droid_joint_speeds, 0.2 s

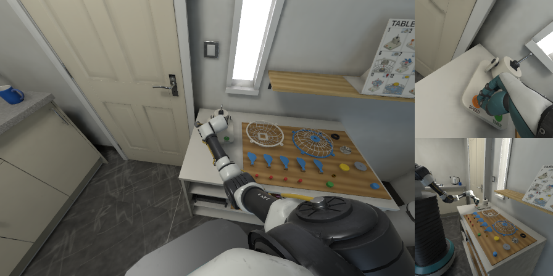R joints 30 8 66 -10 -60 29, 602 -345 52, 3 -1 -100, 88 -47 3, 0, tips 15 42 123, 23 49 125, 6 49 124, -10 40 60, -21 39 54. Torso joints 385. Base. Head -26 47. Camera 66 -36 706, 60 -30 -74, -44 -90 1

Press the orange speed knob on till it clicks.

[-0.01, 0.00, 0.02, 0.00, -0.01, 0.00, 1.00, 0.000, 0.000, 0.000, 0.000, 0.000, 0.000, 0.000, 0.000, 0.000, 0.000, 0.004, -0.008, -0.002, 0.004, -0.005, 0.000, 0.000, 0.000, 0.00, 0.00, 0.00]
